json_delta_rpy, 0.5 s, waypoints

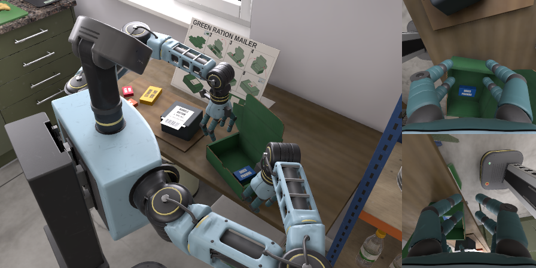R 359 -201 987, 1 21 -98, -100 4 0, 23, tips 19 -20 131, 19 19 131, -19 19 131, -19 -20 131. L 448 115 965, 1 0 -100, 99 11 0, 55, tips 19 36 131, 19 -35 131, -19 -35 131, -19 35 131. Base. Camera -134 -633 1815, 42 61 -68, 83 -56 1

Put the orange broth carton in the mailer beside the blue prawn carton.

{"right": {"position": {"x": -0.1, "y": 0.7, "z": 0.1}, "rotation": {"roll": -0.1, "pitch": 0.1, "yaw": 0.0}, "grip": 0.21, "thumb": {"thumb_x": 0.0, "thumb_y": 0.1, "thumb_z": 0.5}, "index": {"index_x": 0.0, "index_y": 0.4, "index_z": 0.1}, "middle": {"middle_x": 0.0, "middle_y": 0.4, "middle_z": 0.1}, "ring": {"ring_x": 0.0, "ring_y": 0.3, "ring_z": 0.1}}, "left": {"position": {"x": -46.5, "y": 180.2, "z": 4.4}, "rotation": {"roll": 0.5, "pitch": 0.0, "yaw": 34.5}, "grip": 0.51, "thumb": {"thumb_x": 0.0, "thumb_y": 0.5, "thumb_z": 0.1}, "index": {"index_x": 0.0, "index_y": -0.7, "index_z": 0.0}, "middle": {"middle_x": 0.0, "middle_y": -0.9, "middle_z": 0.0}, "ring": {"ring_x": 0.0, "ring_y": 0.7, "ring_z": 0.0}}, "base": {"forward": 0.0, "left": -0.2, "turn_left": 0.0}}
